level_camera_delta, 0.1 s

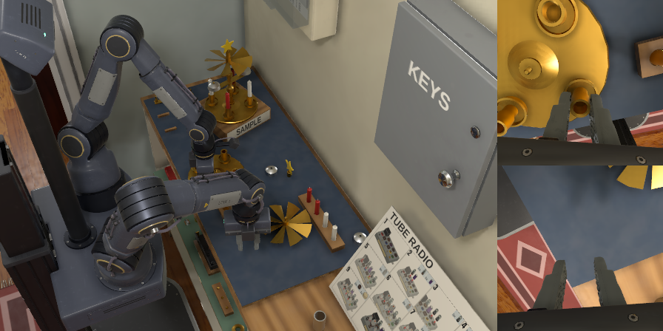R -34 1252 902, 0 100 1, 100 0 6, 29. L -158 1327 1191, 0 100 0, 6 0 -100, 19. Base. Camera 1386, -2 73 69, 100 3 0

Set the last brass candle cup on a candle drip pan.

R500500500500500500500 L500501500500500500517 B500500500
